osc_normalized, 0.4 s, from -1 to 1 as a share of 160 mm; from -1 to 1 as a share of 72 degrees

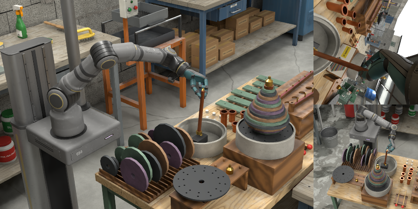R 455 382 230, 69 -49 -53, 58 81 0, 4, tips 12 27 104, 13 48 105, 6 38 52. Base. Camera 1501 -949 1089, -62 63 -47, 73 68 -4

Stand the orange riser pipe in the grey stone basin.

[0.010, 0.021, 0.002, 0.000, 0.000, 0.000, 1.00, 0.000, 0.000, 0.000, 0.000, 0.000, 0.000, 0.000, 0.000, 0.000, 0.000, 0.000, 0.000]
